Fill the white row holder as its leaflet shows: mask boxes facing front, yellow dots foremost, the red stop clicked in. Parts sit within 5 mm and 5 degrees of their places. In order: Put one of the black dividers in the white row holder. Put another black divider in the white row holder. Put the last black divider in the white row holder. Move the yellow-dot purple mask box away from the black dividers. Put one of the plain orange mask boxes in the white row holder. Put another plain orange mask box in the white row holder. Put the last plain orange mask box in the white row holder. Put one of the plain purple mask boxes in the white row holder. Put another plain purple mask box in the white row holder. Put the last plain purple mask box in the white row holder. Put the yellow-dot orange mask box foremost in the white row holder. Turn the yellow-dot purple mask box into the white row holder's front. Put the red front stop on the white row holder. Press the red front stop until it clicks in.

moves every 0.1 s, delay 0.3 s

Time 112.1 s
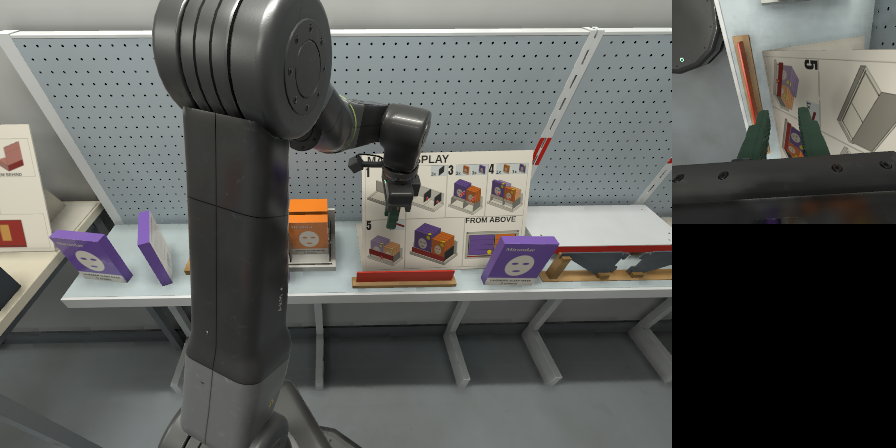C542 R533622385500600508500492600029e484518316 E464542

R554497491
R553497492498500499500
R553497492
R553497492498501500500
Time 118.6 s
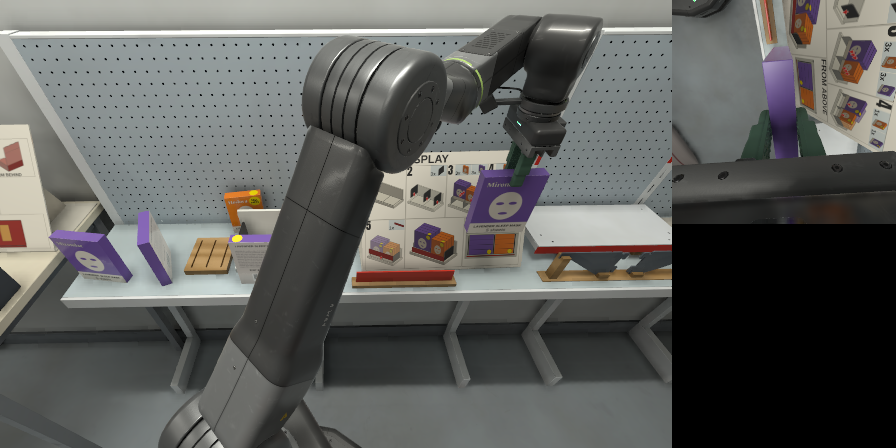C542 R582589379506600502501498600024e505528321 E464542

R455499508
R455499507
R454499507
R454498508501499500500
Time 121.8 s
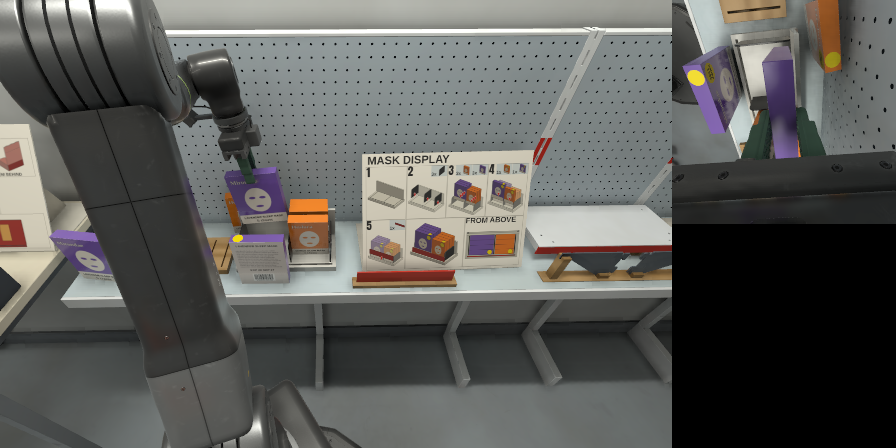C542 R450607406510599502499498600024e452518318 E464542

hold
hold
R501499498
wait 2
R500498498
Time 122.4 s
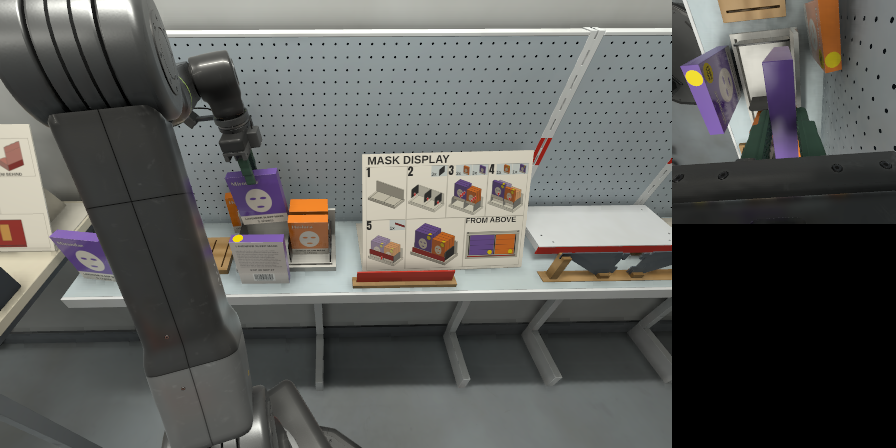C542 R450607406510599502499498600024e452518318 E464542

hold
R500500498
R501505499501499500500
R501509499
R498507499
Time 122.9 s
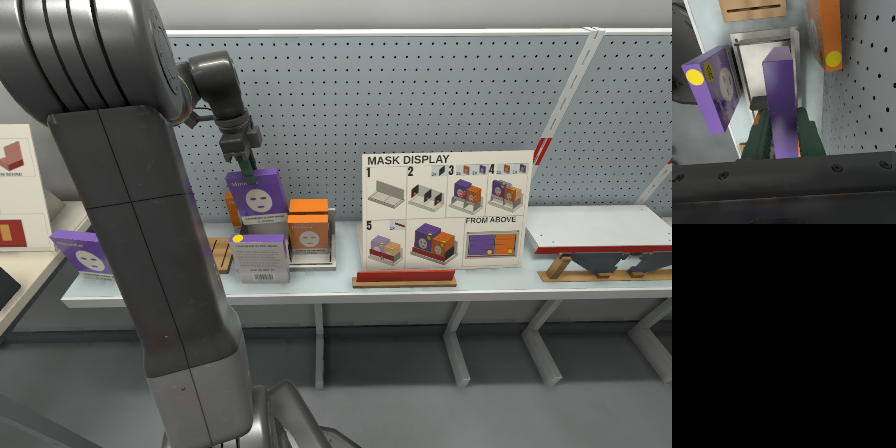C542 R451607406510599502499498600024e453518317 E464542

R495505499500500501500
R499505499500500504500
R506508500500500507500
R510514500500500507500
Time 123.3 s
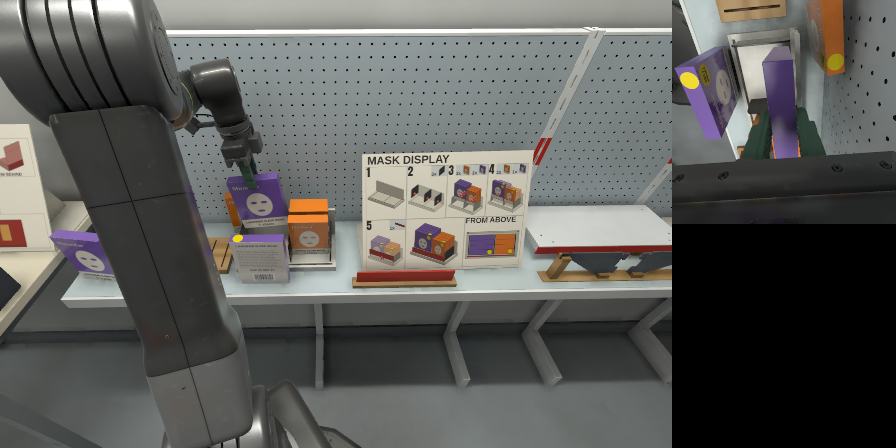C542 R450610406510599503498497600024e452518318 E464542

R509521500500500505500
R505525501
R502524502
R500517502500500500500
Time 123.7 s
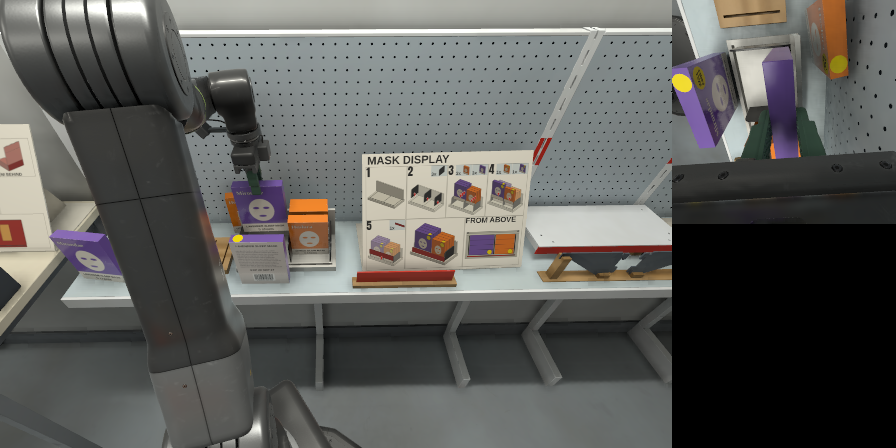C542 R452616406501600503498497600024e454519320 E464542

R500509502
R500504501
R500502500
R500501499
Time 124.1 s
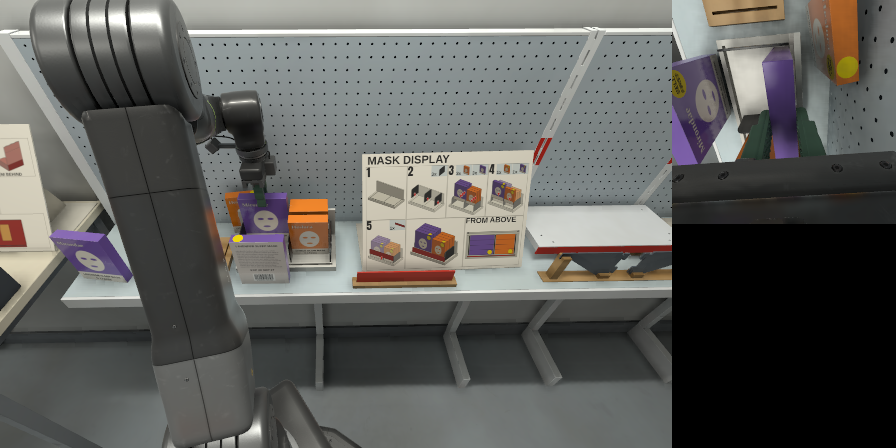C542 R453625407500600503498497600024e454521324 E464542

hold
hold
R500501499500500500515
R500501499500500500505
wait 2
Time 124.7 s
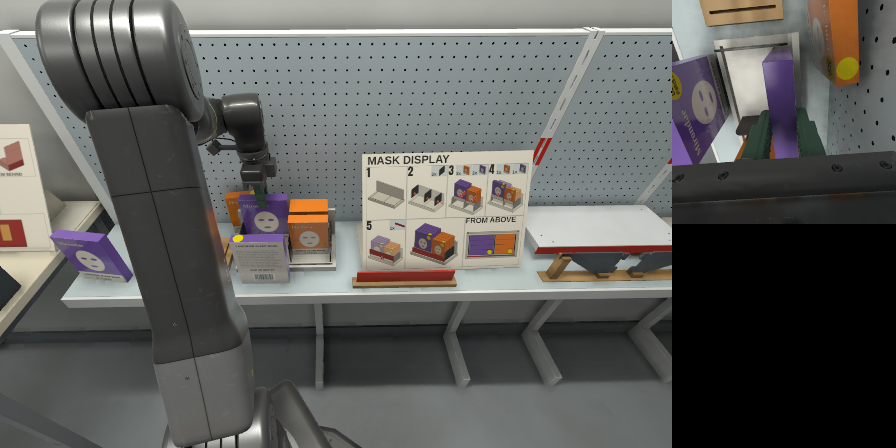C542 R453626408500600503499497600024e454522326 E464542

hold
hold
R500494498
R500486498
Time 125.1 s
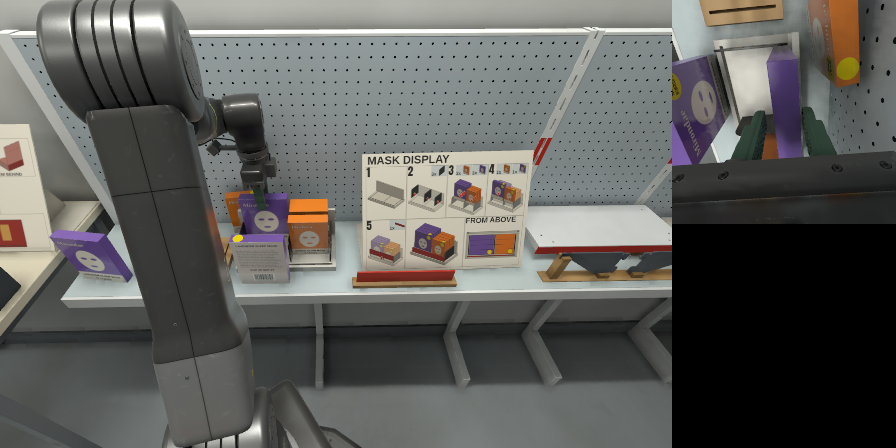C542 R453626408500600502499498600028e454522326 E464542

R501482497
R504484494
R512489486
R521495474
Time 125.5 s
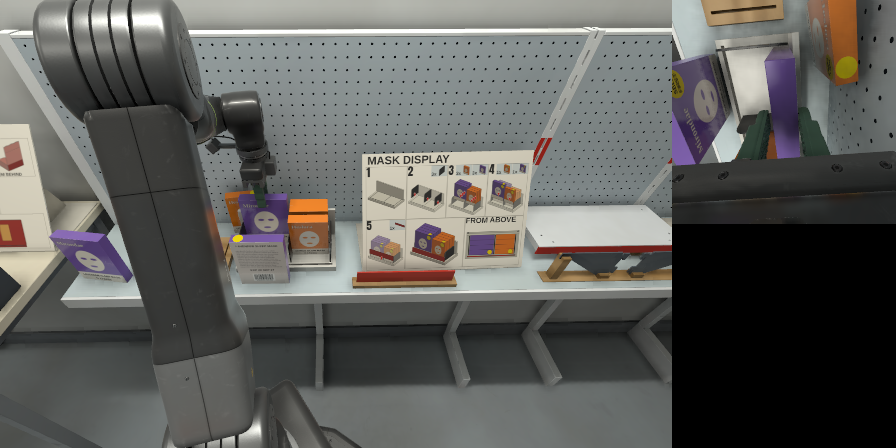C542 R453624408500600502499498600029e454521325 E464542

R529498466
R533499462499500500500
R535499463
R537499464499500500500
